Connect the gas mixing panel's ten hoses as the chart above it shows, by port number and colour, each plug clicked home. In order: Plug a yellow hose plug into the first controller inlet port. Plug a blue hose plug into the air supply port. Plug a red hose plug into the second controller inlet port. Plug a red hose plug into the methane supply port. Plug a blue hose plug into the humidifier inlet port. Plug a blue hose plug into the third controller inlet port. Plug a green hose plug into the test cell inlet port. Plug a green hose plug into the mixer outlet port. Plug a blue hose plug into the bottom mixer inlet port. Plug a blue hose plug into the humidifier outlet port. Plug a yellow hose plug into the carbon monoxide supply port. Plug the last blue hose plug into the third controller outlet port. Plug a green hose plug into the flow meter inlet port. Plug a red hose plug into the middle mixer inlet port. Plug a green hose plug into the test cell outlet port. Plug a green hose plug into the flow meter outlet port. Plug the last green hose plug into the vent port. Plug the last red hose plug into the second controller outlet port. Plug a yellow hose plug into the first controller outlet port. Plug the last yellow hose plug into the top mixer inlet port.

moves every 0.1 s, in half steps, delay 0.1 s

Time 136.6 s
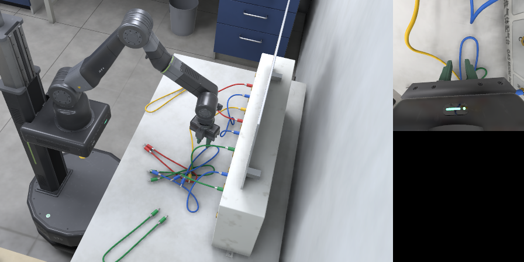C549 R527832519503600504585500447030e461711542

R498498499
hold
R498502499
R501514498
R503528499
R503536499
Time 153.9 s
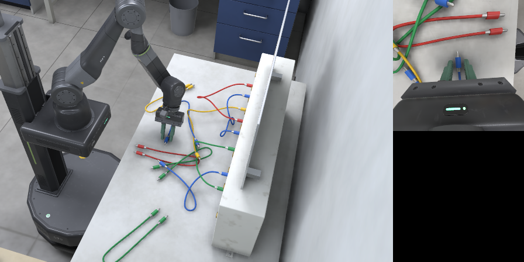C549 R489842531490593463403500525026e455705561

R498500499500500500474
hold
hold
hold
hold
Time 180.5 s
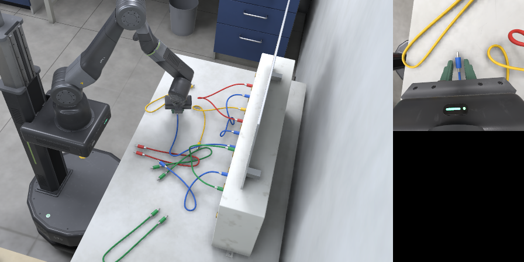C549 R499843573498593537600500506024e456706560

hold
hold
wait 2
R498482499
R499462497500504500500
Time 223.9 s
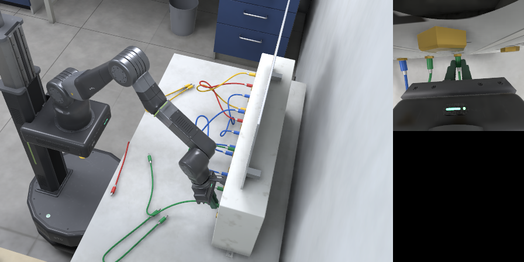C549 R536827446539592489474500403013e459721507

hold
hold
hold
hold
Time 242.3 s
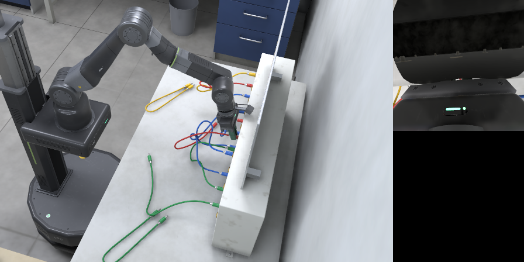C549 R555811512529595492473500404012e461710543

hold
R494498500500500500514
hold
hold
hold
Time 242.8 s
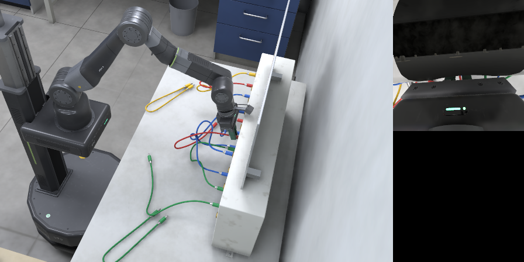C549 R555811512530595492473500404012e460709543

hold
hold
hold
R495488502
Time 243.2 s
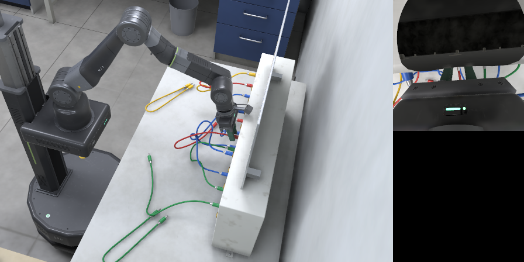C549 R554810512530595492473500404026e460709543

R490472503
R477450505500492500500
R462432506500478500500
R442426503501462498500
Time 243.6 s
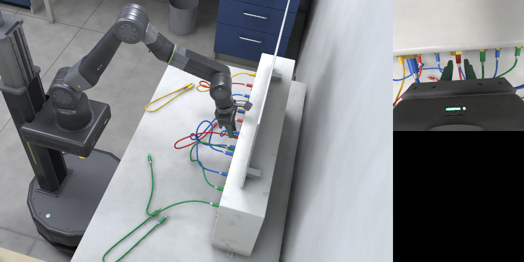C549 R552805513530595492475500403026e456706544

R422428500501450498500
R408446498501440498500
R402468496501436498500
R401492493500434500500
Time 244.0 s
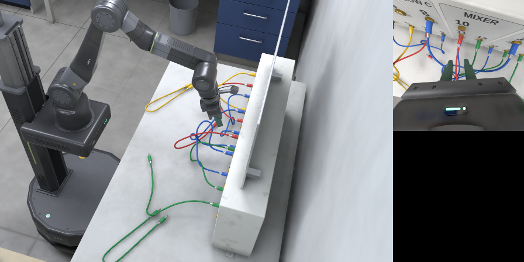C549 R534789514532595506518500402026e435693542

R401508491500434500500
R402522489501434498500
R403532487503434499500
R405542486502434501500
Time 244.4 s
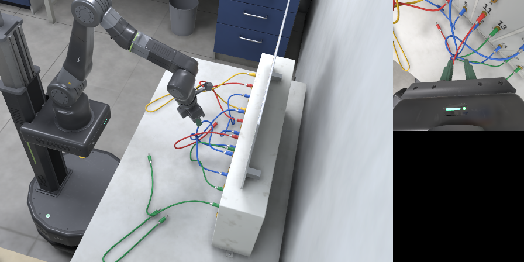C549 R515791512528594519558499419026e427690540

R405550486502434501500
R407558487502434501500
R410568486503434499500
R416578486503434499500
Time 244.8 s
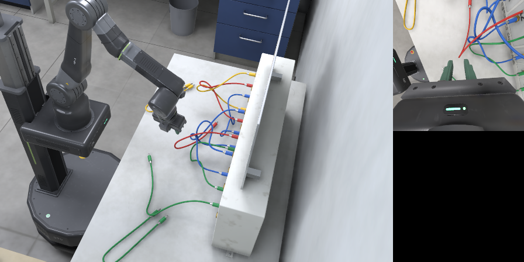C549 R494802509515594532590500457026e426690535

R420584485502436501500
R434584488500442500500
R452578492500452500500
R468562495499466502500
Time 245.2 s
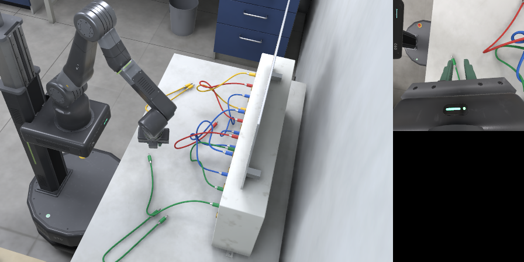C549 R476823506498593537600499508026e436697525

R484544499500478500500
R491524501500488500500
hold
hold
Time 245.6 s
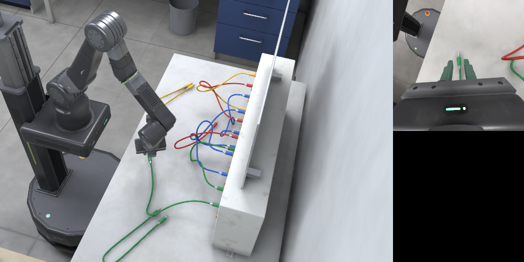C549 R473831505492593537597500522026e441700523

R498512499
R499530497500498500500
R501538498
R501538498
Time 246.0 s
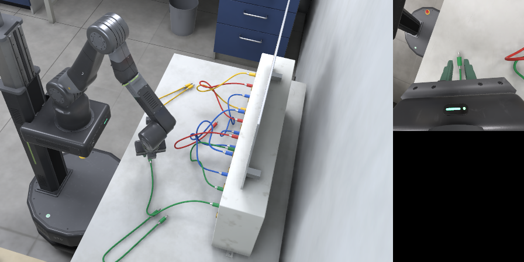C549 R472835505491593537597500523026e443702521

R498532499
R497524501498500499500
hold
hold
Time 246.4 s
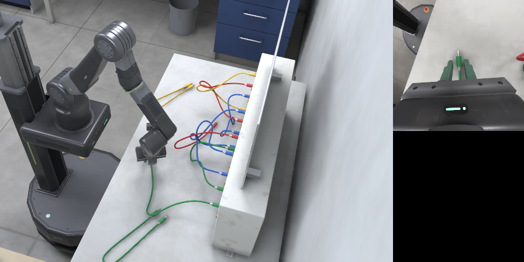C549 R473842505491593536597500523026e448706518

hold
R500500500500500500474
hold
hold
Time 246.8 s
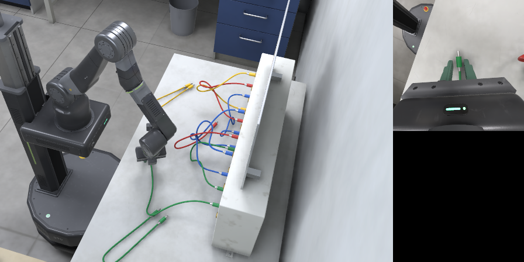C549 R473842505491593536597500524026e448707518

R497498501
hold
hold
hold
hold
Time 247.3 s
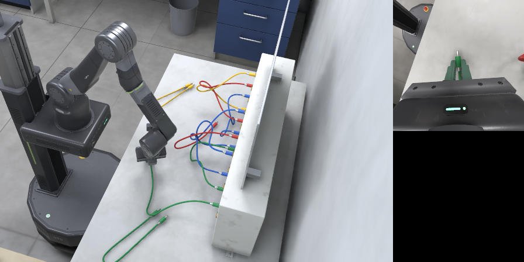C549 R473842505491593536597500523012e448707518

R499482502
R500462500500504500500
R506440496500518500500
R516424491500534500500
R527414482500548500500
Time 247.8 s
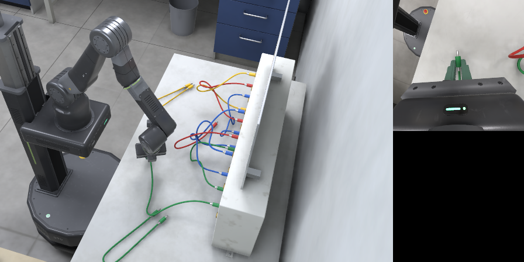C549 R473835504493593537598500517012e443702521

R539414473500558500500
R547426468500564500500
R550436465498566499500
R554444461498566499500
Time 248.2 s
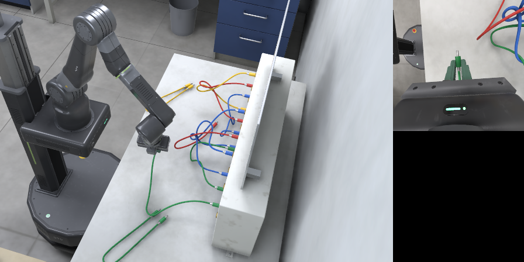C549 R482817498509593536597500475013e432695525

R556452460500564500500
R557458456500564500500
R558462455498566499500
R560466455498566499500
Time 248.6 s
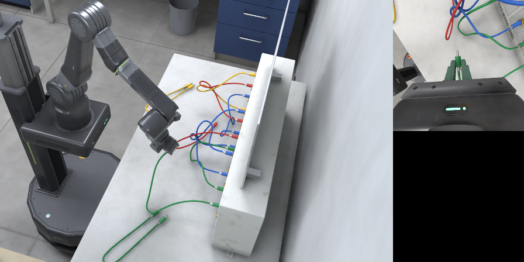C549 R494806489524593527573501432013e429693526

R562468456498564499500
R564472455500564500500
R567474453500566500500
R571478453498566499500
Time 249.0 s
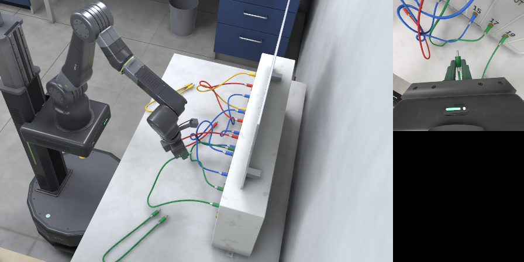C549 R510798477534593510525501403013e433695526

R573480455498564499500
R570484463500556500500
R564488469500544500500
R550494479498526499500
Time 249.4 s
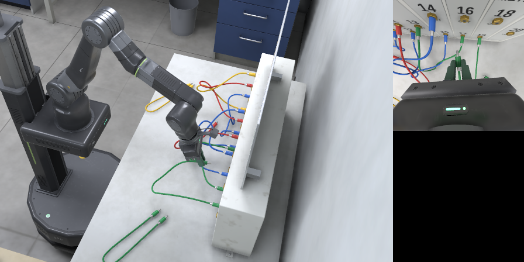C549 R526795467534594494480500402013e442700524

R536498489
R518498496
hold
hold
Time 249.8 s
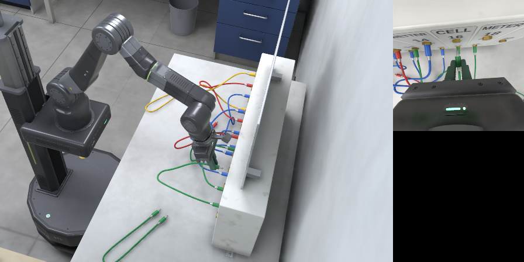C549 R533794465534594490473500404013e446703523

hold
hold
R509498499
R518498496500502500500
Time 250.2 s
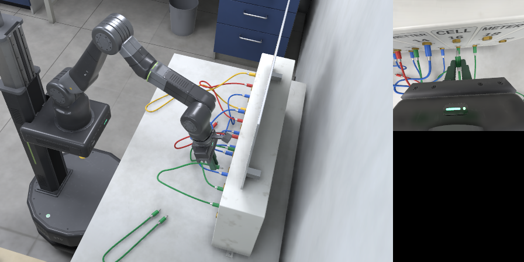C549 R534794464534593490473500404013e446703523

R520498496
R518498496
R520496496
R523498495
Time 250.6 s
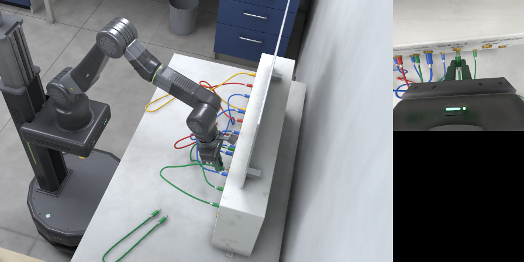C549 R538794463533594490472500404013e450706522

R525498494
R525498494
hold
R514498496
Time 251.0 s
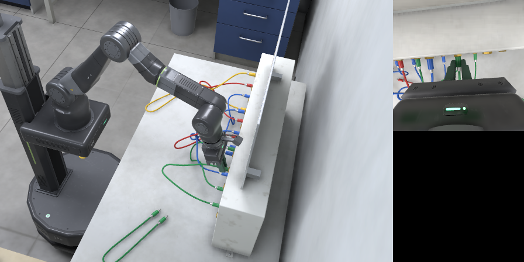C549 R541794463532594491472500404013e452708521

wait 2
R504498499
R495498502
R493498502
hold
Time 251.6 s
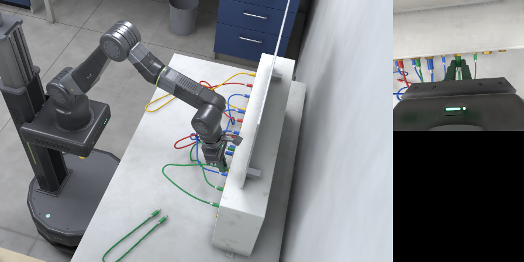C549 R541794463534594490472500404013e451707522

R495498502
hold
R495498502500500500513
hold
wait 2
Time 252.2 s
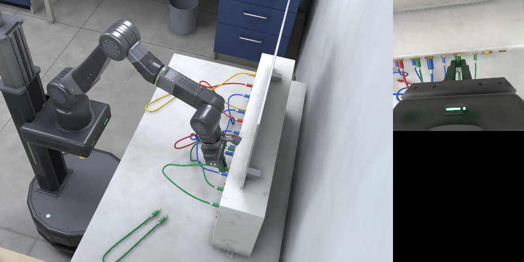C549 R540794463534593490472500404013e451707522

hold
hold
R497496501
R492484504
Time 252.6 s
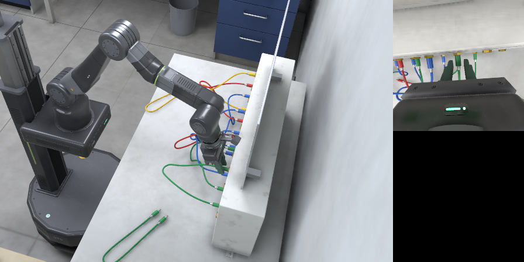C549 R540794463534593490472500404026e451707522

R484468503500496500500
R463458496500480500500
R441460486501464498500
R416478473501454498500
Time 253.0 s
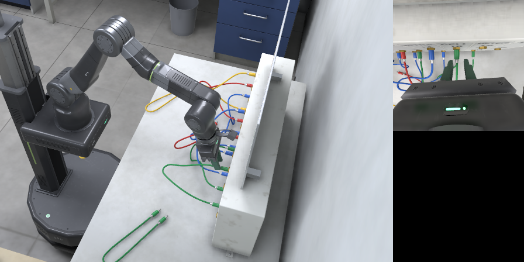C549 R534788462535593494483500402026e447704522

R400498465500450500500
R394518463500450500500
R395534466500450500500
R401548468500452500500
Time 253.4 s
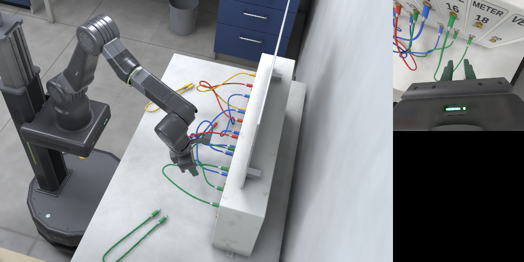C549 R510790454536593509525500403026e434699515

R407560468500454500500
R413572470500458500500
R420580474500462500500
R435590480500466500500
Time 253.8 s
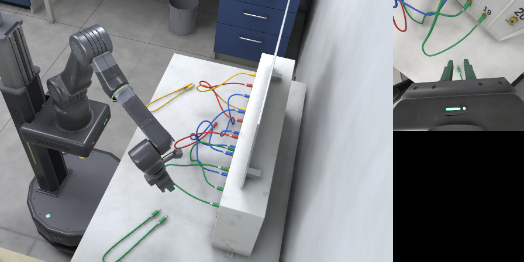C549 R491806447531593520554500416026e432703504

R448596484500470500500
R463590489500476500500
R475576493500484500500
R486556497497490501500
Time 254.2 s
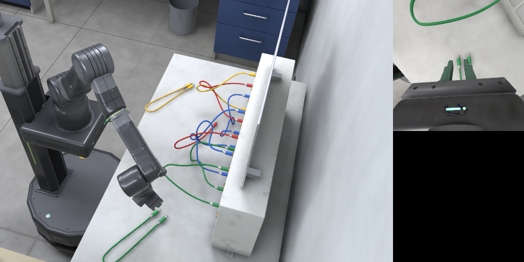C549 R482824444528592526568500427026e434710496

R493538502497494501500
R497518503
R497504501500500500500
hold
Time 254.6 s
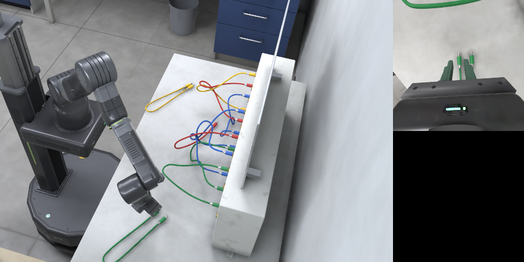C549 R481831444526593526571500430026e436714492

hold
R501512503
R501528503500502500500
R502538501
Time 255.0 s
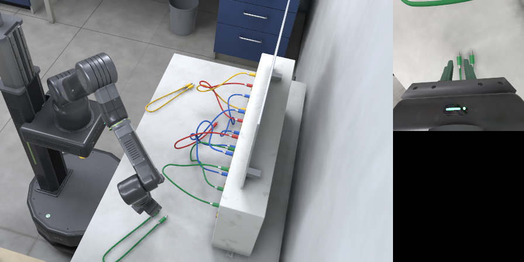C549 R481834444526593527571500429026e437715491

R500536500
R499530502
R499522502
R499512502
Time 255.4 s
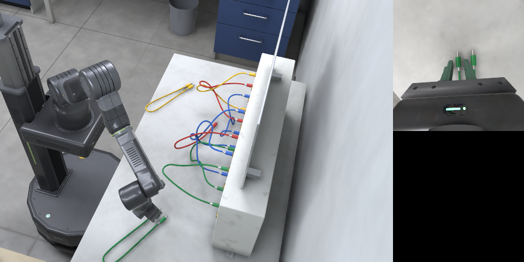C549 R482841443526593526570500429026e439719488

hold
hold
R499498504500502500475
hold
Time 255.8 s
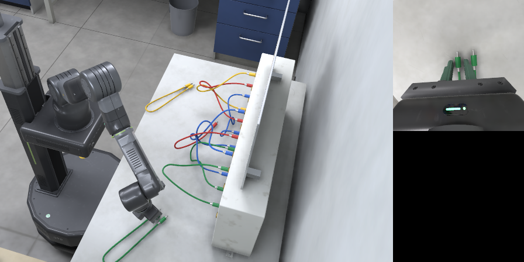C549 R482842444527593526570500428026e440720487

hold
hold
hold
hold
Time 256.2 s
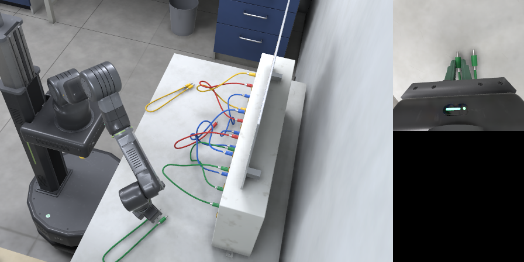C549 R482842444527593526570500428012e440720487

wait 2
R499482502
R499462502500504500500
R499438502500518500500
R499420502500534500500
R499402502500546500500
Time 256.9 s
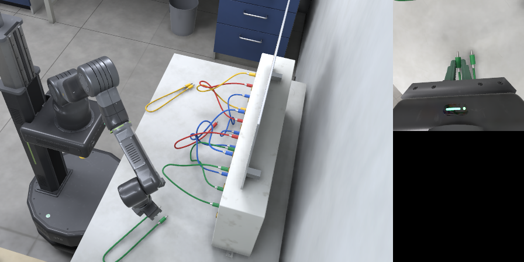C549 R482835444528593525565500424012e437715491

R499388504500552500500
R497382501500554500500
R498382499500552500500
R498382499500546500500
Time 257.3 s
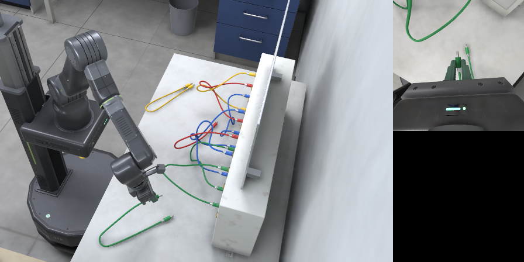C549 R482811443535593512532500405012e427701504

R496382499500540500500
R495382496500534500500
R496382494500528500500
R496384492500518500500
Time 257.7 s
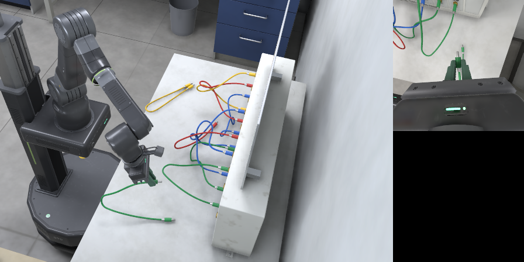C549 R481785443538593500500500400012e418693517

R497384490500510500500
R498384489500506500500
R507392486500506500500
R532438480500512500500
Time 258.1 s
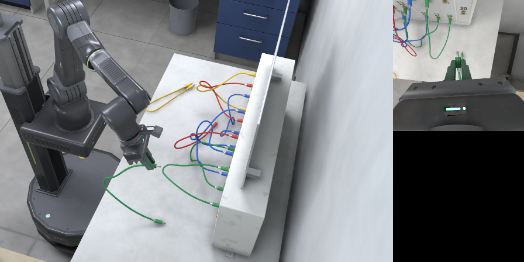C549 R481759440537593496490500400012e414690523

R558494480500520500500
R575544492500520500500
R579570510498516499500
R579574534
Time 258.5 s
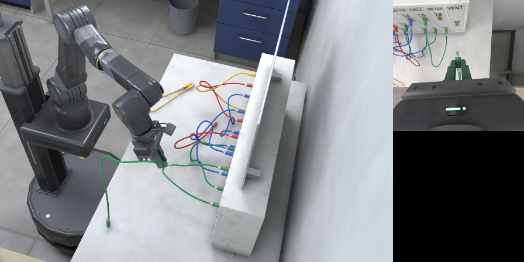C549 R492755436536593492478501403012e420693519

R578568550499504497500
R576566556
R571570552
R561578538
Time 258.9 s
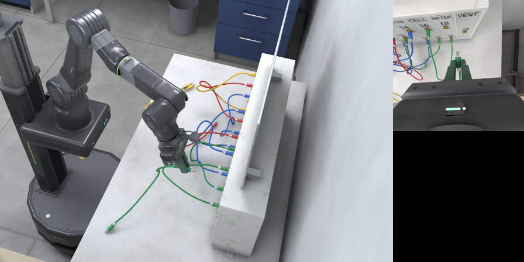C549 R509772445536593490473500404012e429696520

R550586521
R543578504
R540562495
R535534491
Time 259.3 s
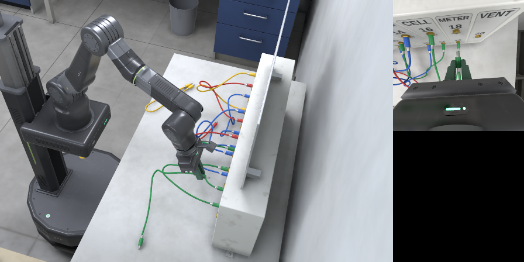C549 R522790450536593490473500404012e440702517

R530510493
R516498497
hold
hold
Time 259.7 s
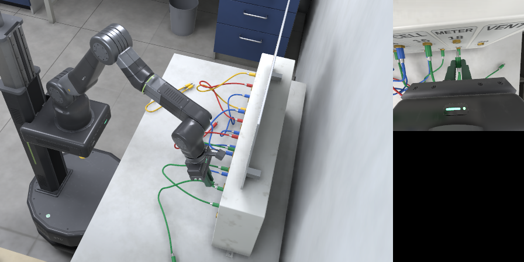C549 R528795448537593490473500404012e445706515

hold
hold
hold
hold
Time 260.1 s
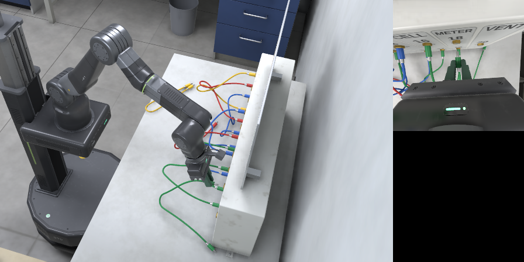C549 R528794448537592490473500404012e445706515

R510496501500502500500
R520496498
R522498497
R518500496
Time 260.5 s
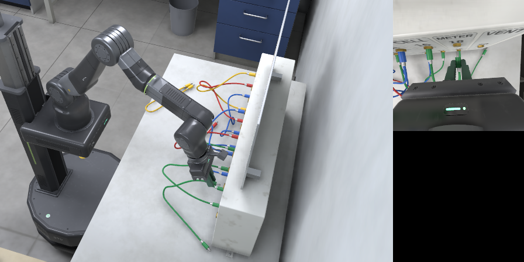C549 R531794447537592490473500404012e447707514

R521498495
R523496495
R525498494
R525498494
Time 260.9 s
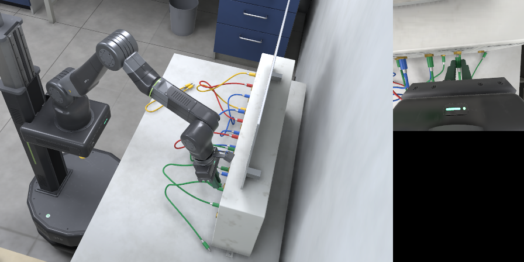C549 R535794446536593490473500404012e450710513

R523498495
hold
hold
R513498498
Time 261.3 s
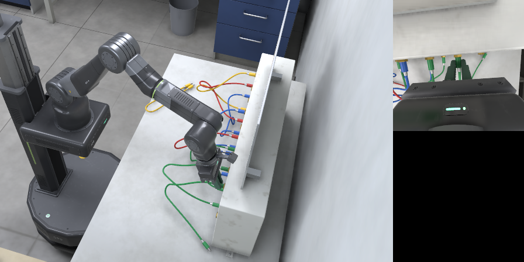C549 R536794446534593491473501404012e452712512

R504498499
R495498502
R494498504
hold
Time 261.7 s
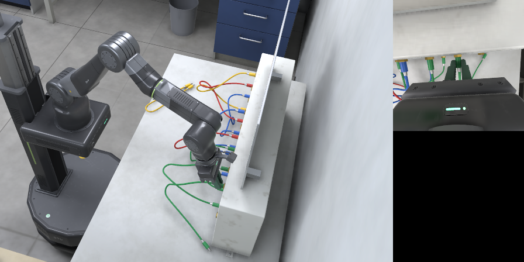C549 R536794446536593490473500404012e451711513

R496498505500500500500
hold
hold
R495498502500500500514
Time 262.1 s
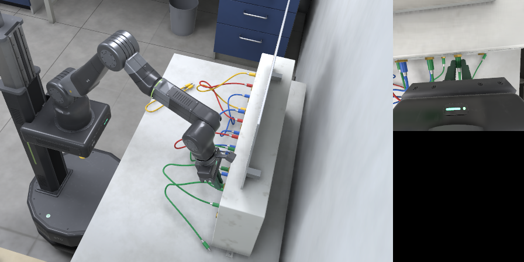C549 R536794446537592489472500404012e450710513

hold
hold
hold
R497494503
R494484504
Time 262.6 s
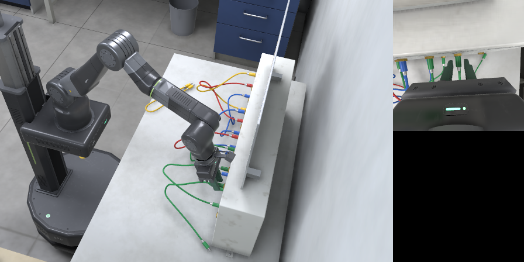C549 R536794446537592489472500404026e450710513

R489472502500502500500
R482470479500512500500
R481478451499524496503
R482514428498532495500
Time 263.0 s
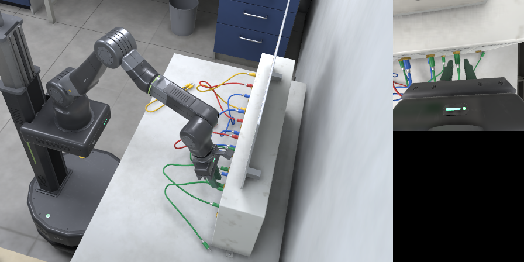C549 R533790444536592488468500405026e448709513

R484554418496534494500
R485580421496530494500
R486588430498526495500
R489596441497524497500
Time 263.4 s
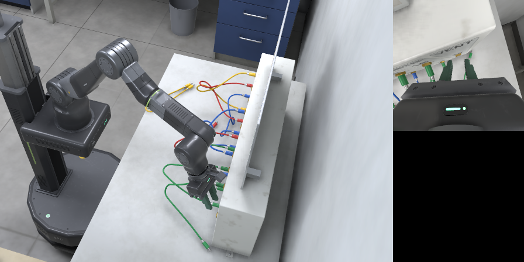C549 R530799427536591477447500415029e451715506

R492600451495520496500
R493590466497516497500
R495578479497512497500
R497558490497508497500
